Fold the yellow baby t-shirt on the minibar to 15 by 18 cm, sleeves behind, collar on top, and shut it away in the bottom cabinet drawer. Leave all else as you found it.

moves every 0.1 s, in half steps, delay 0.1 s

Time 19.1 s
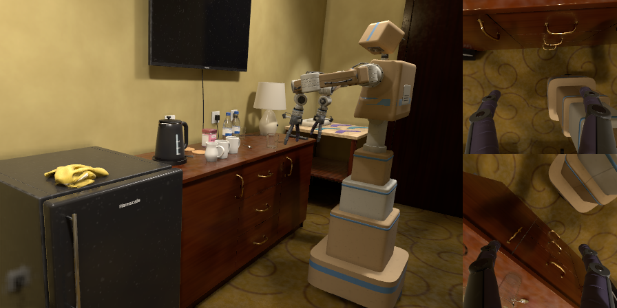C513 R634592816486598514513515402126t500426646i500574647e675500841 L583588741489599507558500582126t500575646i500426647e591507686

R512480520507464498500 L512482520503500505500e494484513
R514480521507464498500 L512482520503500505500e496488515
R514480521507464498500 L512482520503500505500e496488515
R513480518507464498500 L512482520503500505500e496488518
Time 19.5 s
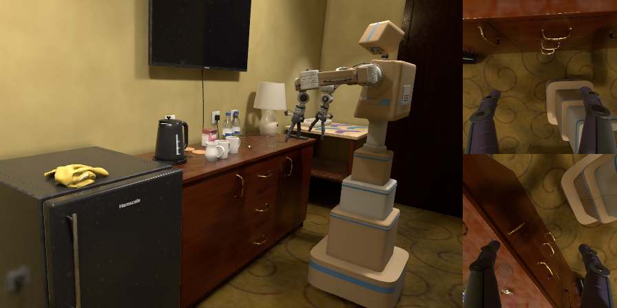C513 R636588820484598515539520410126t500426646i500574647e676495845 L585585745485598510558500582126t500575646i500426647e590504688

R513480518507464498500 L512482520503500505500e496488518
R513480518507464498500 L512482520503500505500e496486518
R512482517508466499500 L514482521503500505500e495484516
R512482517508464499500 L515482520503500505500e497484523
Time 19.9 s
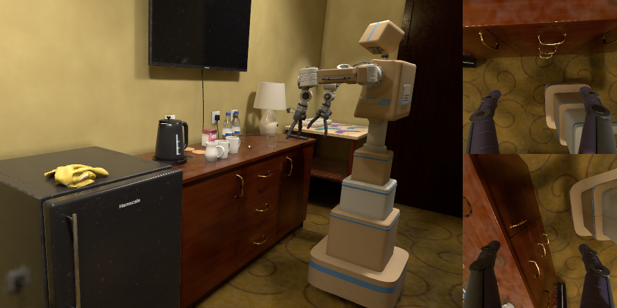C513 R638585824481597515562523425126t500426646i500574647e679490849 L587582749482597513558500582126t500575646i500426647e589501691

R513480518507464498500 L515482520503500505500e497484520
R513480518508464496500 L512482520503500505500e498486522
R512482517511466496500 L514484521e497482523
R512482517512466497500 L512484520502500504500e497482523
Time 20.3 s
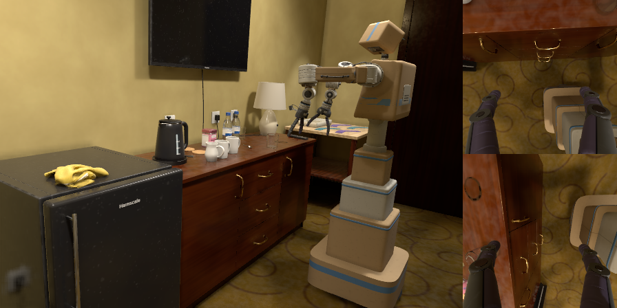C513 R640581828479596516580526445126t500426646i500574647e681485853 L589579754478596515558500582126t500575646i500426647e588498696

R512480517514466496500 L514484521503500505500e499486524
R512480517514466496500 L514484521505500507500e499480524
R513482516514468496500 L514482521503500505500e499480527
R515482517515468497500 L515482520503500505500e500482528
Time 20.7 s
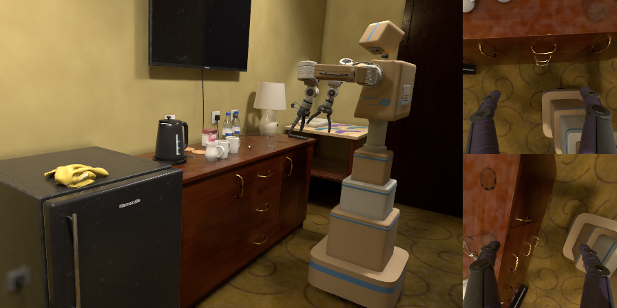C513 R642578832477595520591528470126t500426646i500574647e683481854 L591576758474595518558500582126t500575646i500426647e588493701

R512482517515466497500 L515484520503500505500e502482530
R510484516514466496500e507492508 L515484520503500505500e506482528
R513482516515466494500e508494509 L514484521503500505500e503482528
R513482516514468496500e508490506 L514484521503500505500e506482528
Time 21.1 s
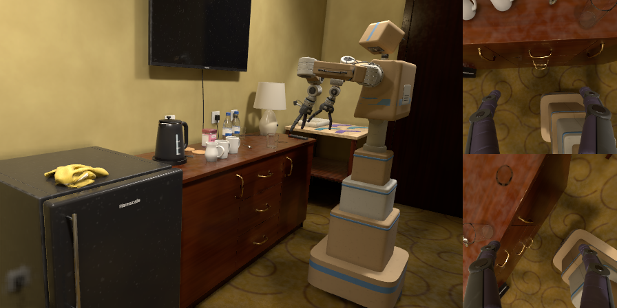C513 R644574835475594524596527497126t500426646i500574647e684477854 L594573763471594520558500582126t500575646i500426647e589489707

R512482517514468496500 L515484522503500505500e506480531
R512482514514466496500 L517484521503500505500e508478532
R512484514515466497500 L517484521503500505500e508480529
R513484516515466497500 L515484520503500505500e509478527
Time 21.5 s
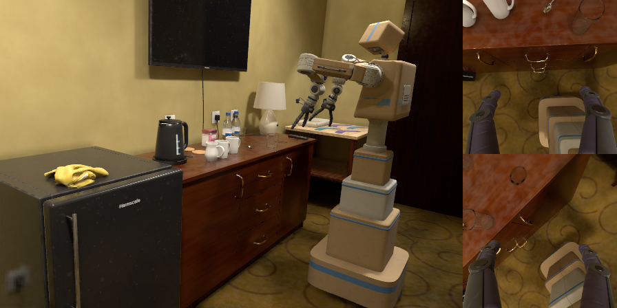C513 R646571839471592527594523524126t500426646i500574647e686474856 L596570767467592523557500582126t500575646i500426647e590485713

R513484516514468496500 L514484521503500505500e512480533
R512482514514468496500 L515484522502500504500e510480529
R512482514514466496500 L515484522503500505500e512482530
R512484514515466494500 L517484521503500505500e517478534
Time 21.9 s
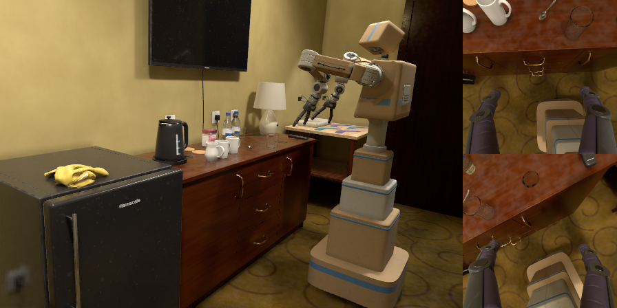C513 R648568842467590529586516548126t500426646i500574647e689471857 L598567772465590525557500582126t500575646i500426647e593480720

R512484514515466497500 L517484521503500505500e516478531
R512482514515468497500 L515484520503500505500e518478529
R512482514514468496500 L517486521503500505500e518480529
R511484512514468496500 L515486520503500505500e519480528
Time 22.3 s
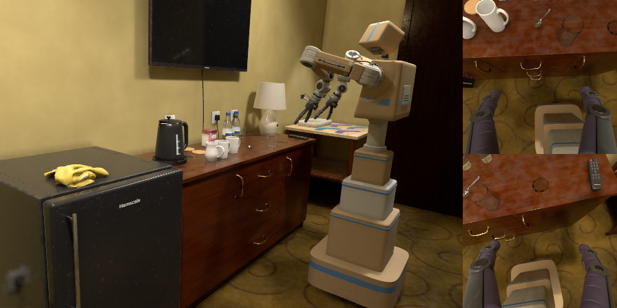C513 R650565846462588530571507570126t500426646i500574647e692468860 L601565777461588527557500582126t500575646i500426647e596475727

R510488510512474497500 L512488517e517484524
R507490508510480497500 L510490510503500502500e515484517
L506494505502500501500
hold
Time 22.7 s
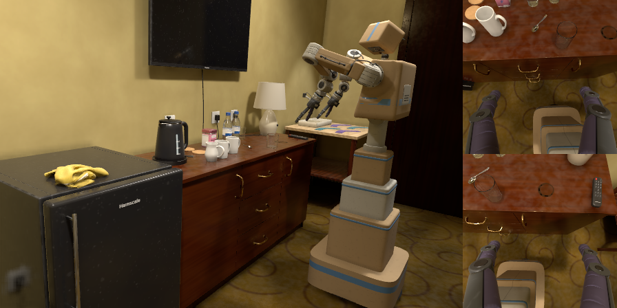C513 R651563848459586530558500581126t500426646i500574647e696466862 L603563780459586529557500582126t500575646i500426647e600471733

R502496497
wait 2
R501498498
L502496497
L504494495
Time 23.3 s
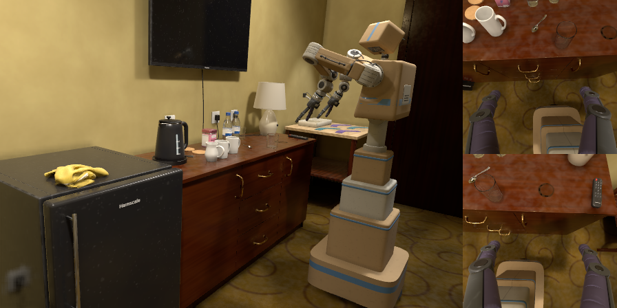C513 R651563848459586529558500581126t500426646i500574647e696466862 L603563781459587529557500582126t500575646i500426647e601470733

hold
hold
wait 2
B500503500
B500506500
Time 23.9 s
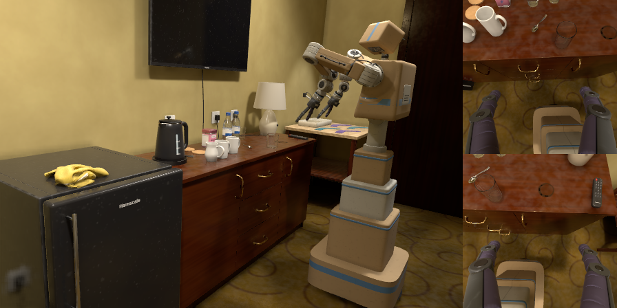C513 R651563848459586529558500581126t500426646i500574647e696466862 L604562780459587529557500582126t500575646i500426647e601470733

L501498496 B500510500
B501514500
B501518500
B501521501
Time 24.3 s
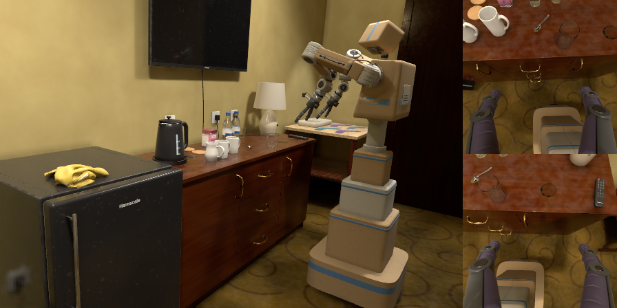C513 R649563845459586529558500581126t500426646i500574647e693466859 L601562777459586529557500582126t500575646i500426647e598470730

B502525501
B502528500
B502532500
B503535500
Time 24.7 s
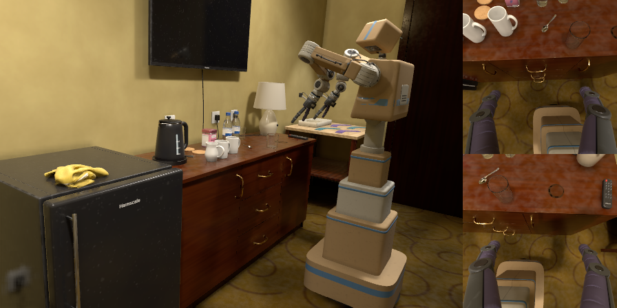C513 R642563837459586529558500581126t500426646i500574647e687466851 L595562769459587529557500582126t500575646i500426647e592470722

B503539500
B503542500
B503545500
B503549500
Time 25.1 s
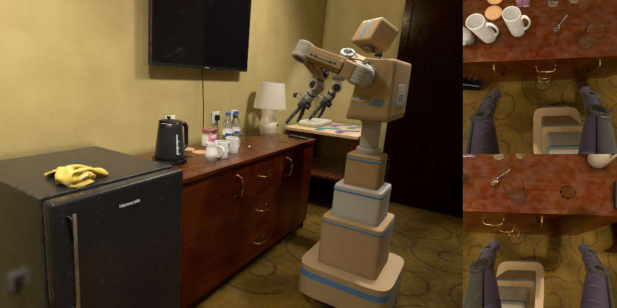C513 R632563824459586529558500581126t500426646i500574647e676466839 L584562756459587529557500582126t500575646i500426647e582470709

B503551500
B504554500
B504557500
B504558500
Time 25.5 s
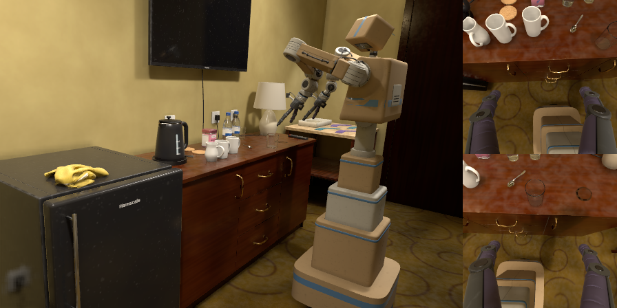C513 R618563807459586529558500581126t500426646i500574647e662466822 L571562739459586529557500582126t500575646i500426647e568470692

B504562500
B504564501
B504565501
B505568500
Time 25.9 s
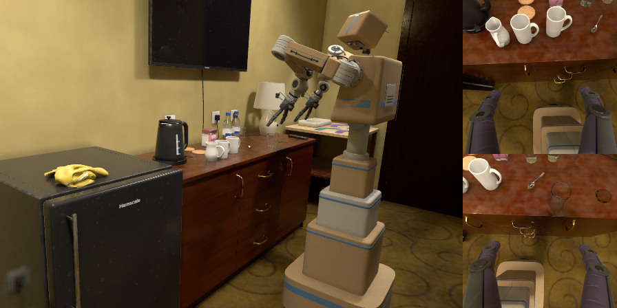C513 R601563787459586529558500581126t500426646i500574647e646466801 L554562719459587529557500582126t500575646i500426647e551470672

B505568500
B505570500
B505571500
B505574500
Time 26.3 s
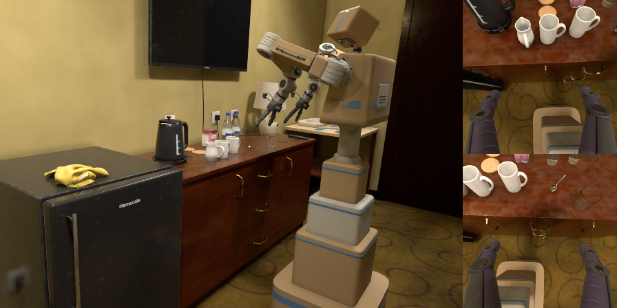C513 R582563764459586529558500581126t500426646i500574647e627466779 L535562696459587529557500582126t500575646i500426647e533470649

B505574500
B505577500
B505576501
B505577501
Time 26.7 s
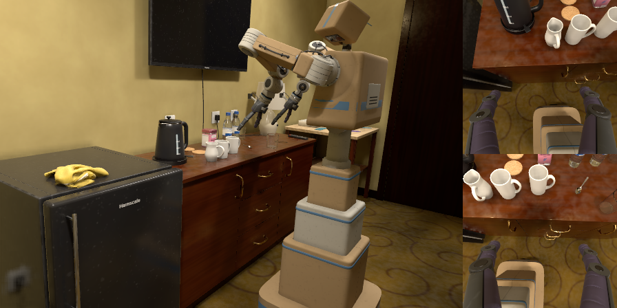C513 R562563739459586529558500582126t500426646i500574647e607466754 L515562671459587529557500582126t500575646i500426647e512470624

B505576500
B505577500
B505578500
B505576500
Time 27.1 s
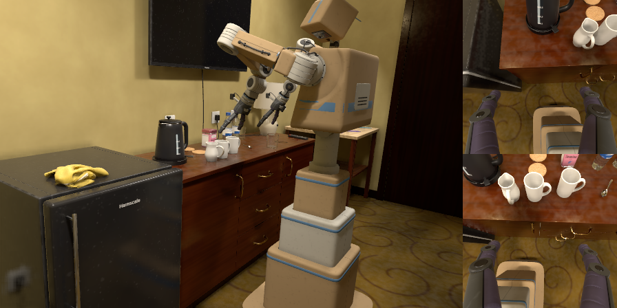C513 R541563713459586529558500582126t500426646i500574647e586466728 L494562645459587529557500582126t500575646i500426647e491470598

B506578500
B506578500
B505575500
B505573500
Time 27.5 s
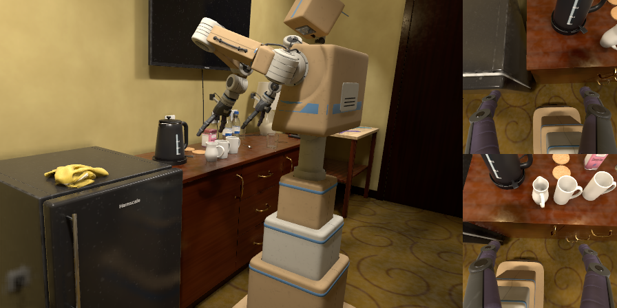C513 R520563687459586529558500582126t500426646i500574647e565466702 L473562619459587529557500582126t500575646i500426647e470470572

B505574500
B505573501
B504570501
B505570500
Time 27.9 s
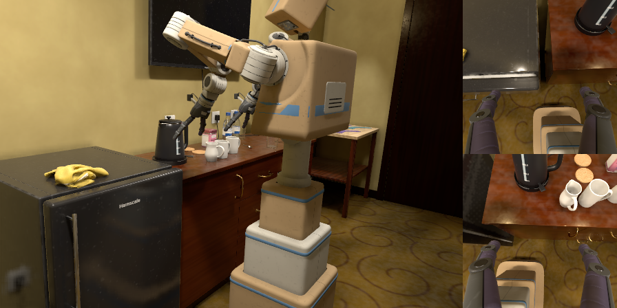C513 R500563663459586529558500582126t500426646i500574647e545466678 L453562595459587529557500582126t500575646i500426647e451470548

B505568500
B504566500
B504564500
B504562500
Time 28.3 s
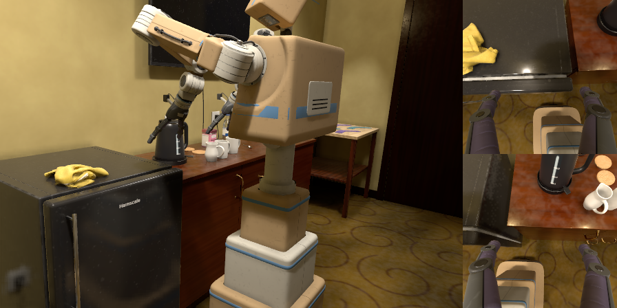C513 R482563640459586529558500582126t500426646i500574647e527466655 L435562572459587529557500582126t500575646i500426647e432470525

B504559500
B504555500
B504554500
B503550500
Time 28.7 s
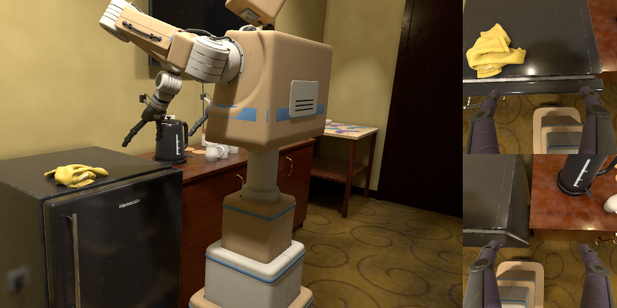C513 R466563620459586529558500582126t500426646i500574647e510466635 L419562552459587529557500582126t500575646i500426647e416470505

B503549500
B503545500
B503542500
B503537500
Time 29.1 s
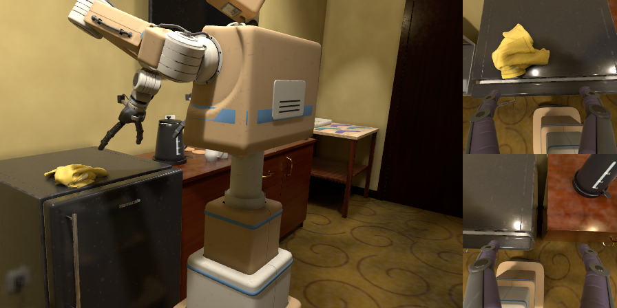C513 R452563604459586529558500582126t500426646i500574647e497466619 L405562536459587529557500582126t500575646i500426647e403470489

B502535500
B502531500
B502528500
B502524501
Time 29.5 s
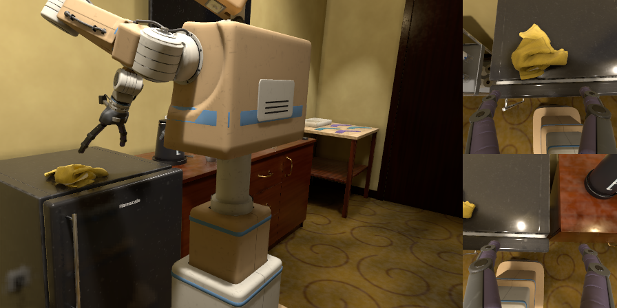C513 R443563592459586529558500582126t500426646i500574647e488466607 L396562524459587529557500582126t500575646i500426647e393470477

B501520500
B501517500
B501513500
B501510500
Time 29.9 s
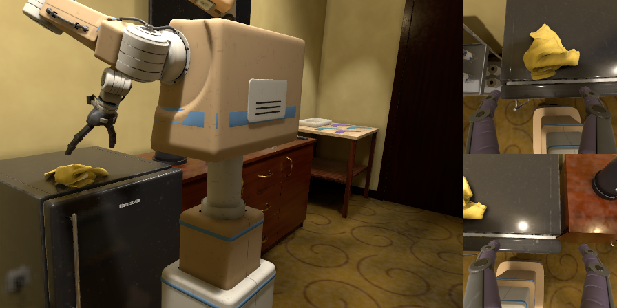C513 R437563585459586529558499582126t500426646i500574647e482466600 L390562517459587529557500582126t500575646i500426647e388470470

B500506500
hold
hold
hold
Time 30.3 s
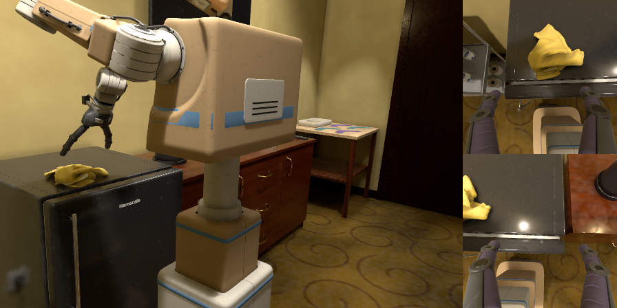C513 R435563583459586529558499582126t500426646i500574647e480466598 L388562515459587529557500582126t500575646i500426647e386470468

hold
hold
hold
B503500500
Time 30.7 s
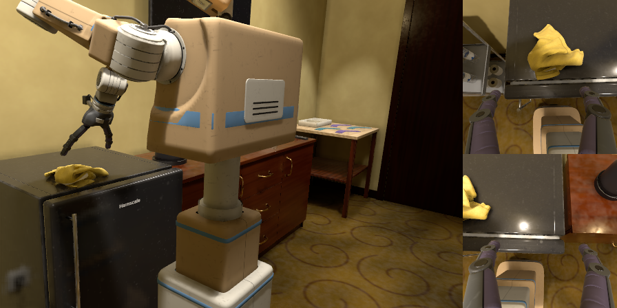C513 R435563583459586529558500582126t500426646i500574647e480466598 L388562515459587528557500582126t500575646i500426647e386470468

B511501500
B520501500
B528501500
B533502500
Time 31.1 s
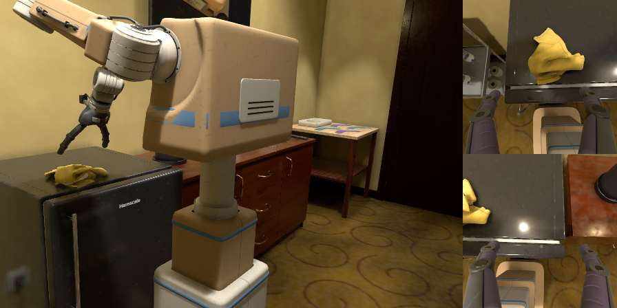C513 R431563586459586529558500582126t500426646i500574647e476466600 L384562518459586529557500582126t500575646i500426647e382470470

B535502500
B532502500
B526502500
B517501500
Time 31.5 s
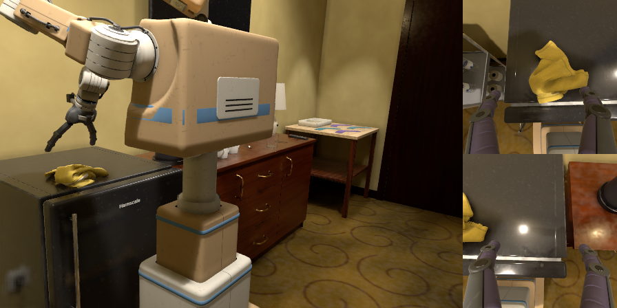C513 R418563594459587529558500582126t500426646i500574647e465466608 L371563526459587528557500582126t500575646i500426647e370470477

hold
hold
hold
hold
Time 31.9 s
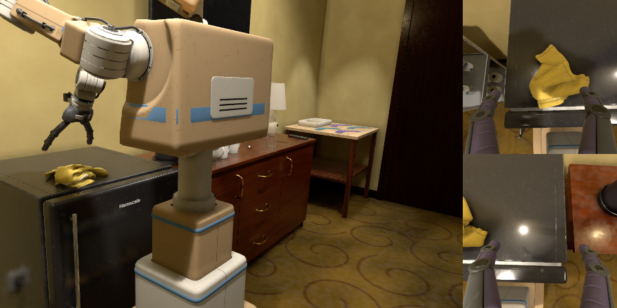C513 R416562595459586529558500582126t500426646i500574647e461465610 L369562527459586529557500582126t500575646i500426647e367470480

hold
R493502492500494500500t500507500i500493500 L504502501t500493500i500507500
R488506483500488497500t500512500i500488500 L511506499502498501500t500488500i500512500e512496517
R480510474500482497500t500511500i500489500 L520512498502494501500t500489500i500511500e522492530
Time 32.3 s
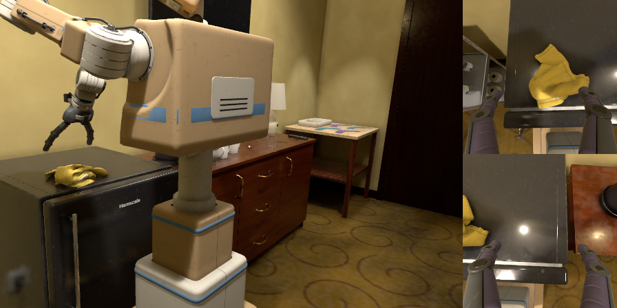C513 R415563594459587528555499583123t500430646i500569647e461466610 L370563527459587528557500582123t500570646i500430647e367470480

R472514470500476497500t500509499i500490499 L522516497502494501500t500491500i500511500e523502536
R469518465498474496500t500506500i500489500 L524520499500494503500t500493500i500511500e520512539
R468516467498474496500t500505500i500489500 L524520499499494502500t500495500i500511500e527506540
R469516465498474496500t500506500i500488500 L524520499500492500500t500495500i500511500e533500539
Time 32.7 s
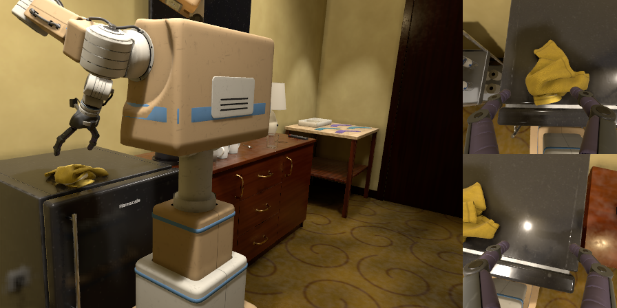C513 R409567587458588520540498591097t500442646i500555647e458470609 L374567527456586527553500585096t500558646i500445647e372470488

R469516465498474496500t500507500i500489500 L525520497502492501500t500494500i500511500e533504539
R467516464498474496500t500508500i500489500 L524518496502494501500t500493500i500511500e527516534
R467516464498474496500t500508500i500488500 L522520497502494501500t500492500i500511500
R469518465498472496500t500508500i500488500 L522520497500494503500t500492500i500512500
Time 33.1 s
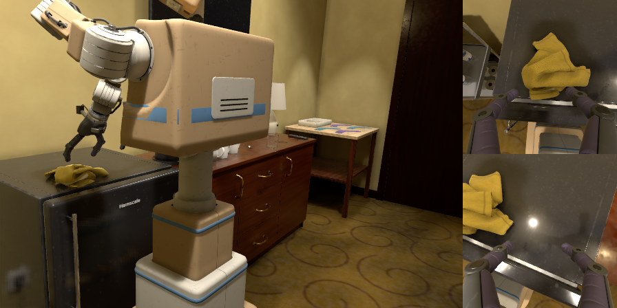C513 R402571580458590511522498598075t500450646i500542647e455474608 L379572527454585526549500587076t500550646i500458647e379471496

R469518465498474496500t500508500i500488500 L524520499500494503500t500492500i500512500
R471516466498474496500t500508500i500495500 L524518499502494501500t500492500i500505500
R467516464498474496500t500511500i500495500 L525520497502494501500t500492500i500506500
R469516465498474496500t500512500i500497500 L524518499502494501500t500489500e517534521
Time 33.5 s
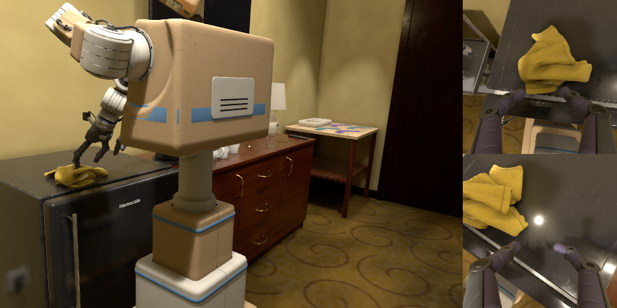C513 R394576573460592502502499600053t500461646i500531647e451478605 L383577527452585524545500590055t500540646i500469647e384476503

R469514468498476496500t500502500i500494499 L521518499500494500500t500498499i500505499e507542513
R476512473500480497500t500511497i500480494 L517514498500494500500t500488497i500519494e499540507
R482508478498484499500t500505499i500494499 L514510498502496501500t500496499i500505499e502532507
R492502488t500515496i500485495 L510504497t500485497i500516495e502518504
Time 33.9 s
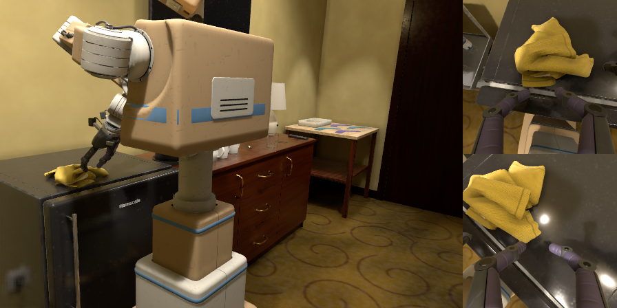C513 R388579566463593495486500599030t500472645i500518644e447482601 L387580527451584522540500591032t500530645i500481644e387483507

Rt500499502i500510503 Lt500500502i500490503
Rt500496502
hold
Lt500502500
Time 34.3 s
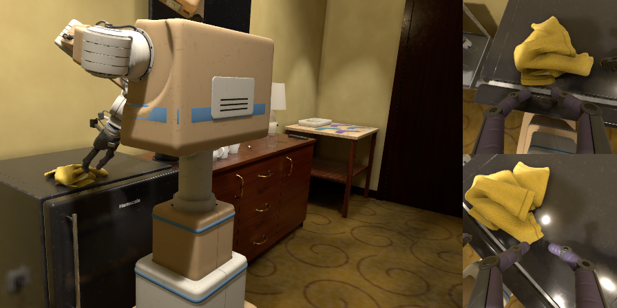C513 R387580565463593494484500599033t500474646i500524646e447483600 L388581527450584522540499592035t500527646i500475646e388486508

hold
hold
Ri500501500
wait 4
R502496497 L498498499
hold
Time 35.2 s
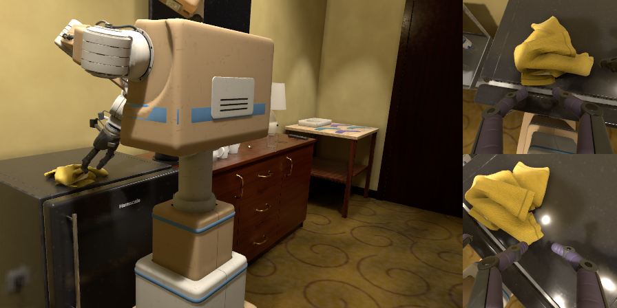C513 R388580565463593494484500599038t500472646i500527647e447483600 L388581527450584522540499592039t500528646i500472647e388486508

L501498498
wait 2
R498506499 L498504499
R497514498 L492512501499500502500e500502500
R492524497 L486522504
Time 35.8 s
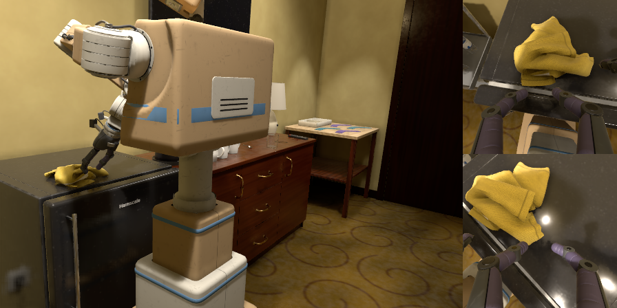C513 R387580565463593494484500599038t500472646i500527647e447483600 L387582527450584522540500592039t500528646i500472647e387486507

R490532497 L483528505
R487536497 L482532503
R487534494502498501500 L482530503500498500500
R491526495 L488522503
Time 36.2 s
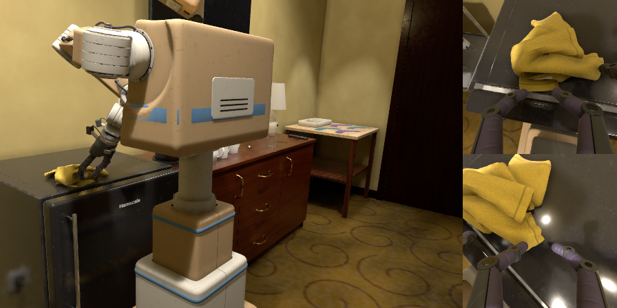C513 R385587565463593494484500599038t500472646i500527647e445489598 L383588528450584522540501592039t500528646i500472647e386490507

R494520498 L492516501
R498508499 L497508500
R501502498
L501498498
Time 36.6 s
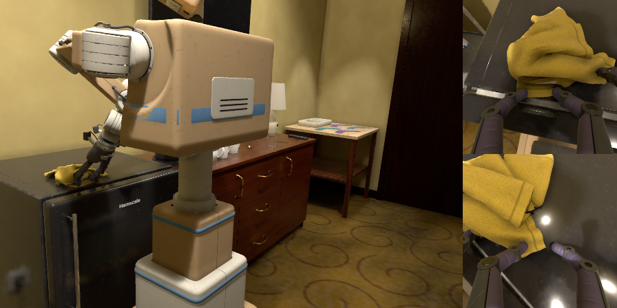C513 R383592564463593494483500599038t500472646i500527647e443493596 L381592529450584521539501592039t500528646i500472647e384493506

hold
hold
R501498498
R501500498 L501498498
R501500498 L501500498
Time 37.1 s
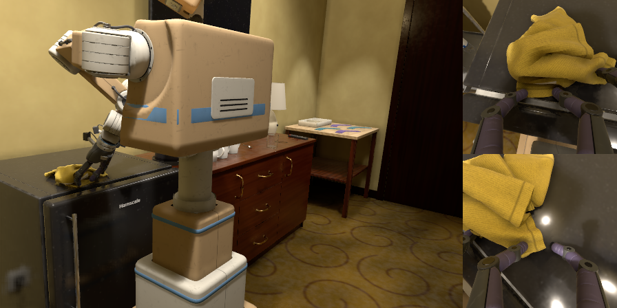C513 R383592564463593494483500599038t500472646i500527647e443493596 L381592529450584521539500592039t500528646i500472647e384493506

R500500500 L501500498
R500502500
R500502497 L500498500
R500502497
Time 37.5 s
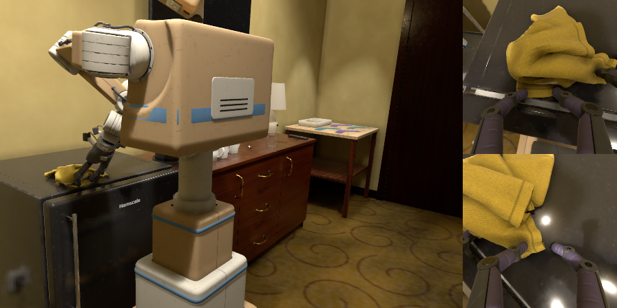C513 R383593564463593494483500599038t500472646i500527647e443493596 L381593529450584521539501592039t500528646i500472647e384493506

L501500498
L501500498
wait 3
R503502500 L500500500
Rt500499500
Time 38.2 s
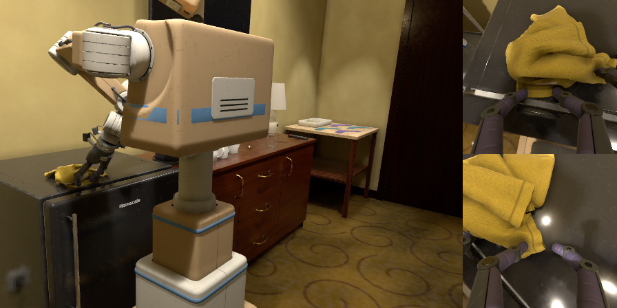C513 R382593564463593493483500599038t500473646i500527647e443494595 L381593529450584521539501592039t500528646i500472647e384494506

R501502498 Lt500501500
L501500498
R501504498
Li500499500
R503502500 L500502500
hold
L501500498i500499500
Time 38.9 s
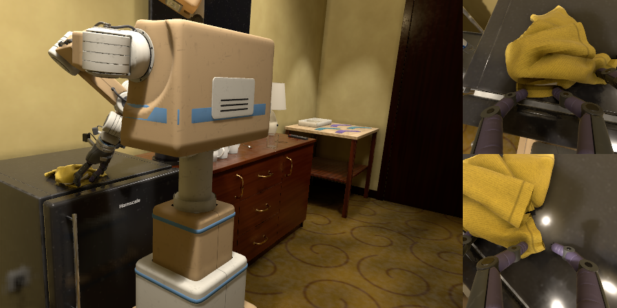C513 R382593564463593493483500599038t500472646i500527647e443494595 L380593529449584521539501592039t500528646i500472646e384494506

R501504498i500501500 Lt500501501
hold
Rt500500501 L501502498
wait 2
R503502500t500505500i500496500 Lt500495500i500504500
hold
Rt500505500i500495500 Lt500495500
Rt500505500i500496500 Lt500495500i500504501
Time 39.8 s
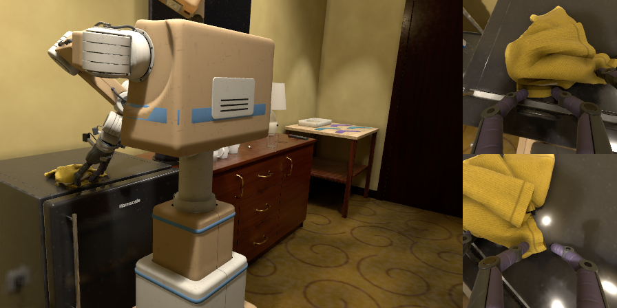C513 R382593564463593493483500599033t500475646i500525646e443494595 L380593529450584522539500592035t500526646i500474646e384494506

Rt500505500i500496500 Lt500495500i500504501
Rt500505500i500496500 L502500497t500495500i500504500
Rt500504500i500496500 Lt500495500i500505500
Rt500504500i500496500 L501502498t500495500i500505500
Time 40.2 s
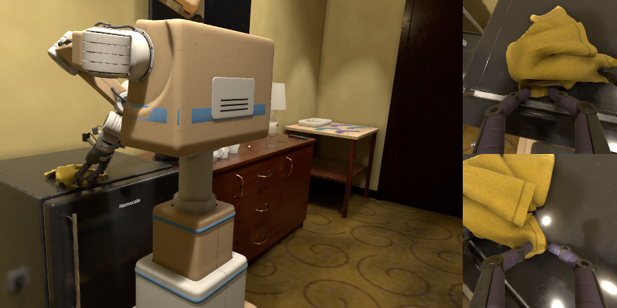C513 R382593564463593493483500599023t500481646i500520646e443494595 L380593529449584521539500592026t500520646i500478647e384494506

Rt500504500i500496500 Lt500495500i500505500
R503504500t500504500i500496500 Lt500495500i500505500
Rt500504500i500496500 Lt500495500i500505500
Ri500496500 Lt500495500i500505500
